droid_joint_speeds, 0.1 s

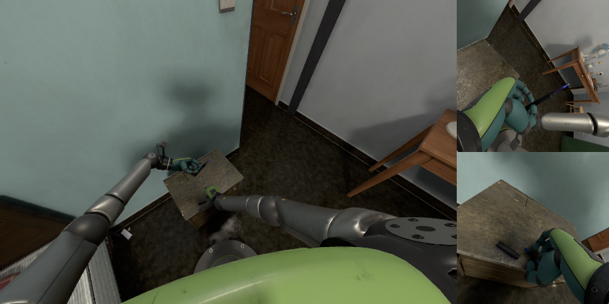R joints 29 -2 -88 28 -36 -20 113, 476 10 1, 7 11 -99, 97 22 9, 15, tips 17 26 106, 17 68 108, 7 44 74, -10 40 66, -22 40 59. L joints 40 20 -54 50 114 -73 5, 491 23 306, -73 -66 -16, -64 59 49, 0, tips 18 -36 106, 19 -56 107, 6 -45 62, -10 -43 56, -22 -42 51. Camera 121 -18 949, 57 -15 -81, -25 -97 0

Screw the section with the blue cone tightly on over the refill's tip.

[0.02, -0.29, 0.02, -0.63, -0.66, 0.26, 0.68, 0.84, 0.000, 0.000, 0.000, 0.000, 0.000, 0.000, 0.000, 0.000, 0.000, 0.000, 0.000, 0.000, 0.000, 0.000, 0.000, 0.01, -0.02, 0.00, -0.05, 0.00, -0.02, -0.02, 1.00, 0.000, 0.000, 0.000, 0.000, 0.000, 0.000, 0.000, 0.000, 0.000, 0.000, 0.000, 0.000, 0.000, 0.000, 0.000]
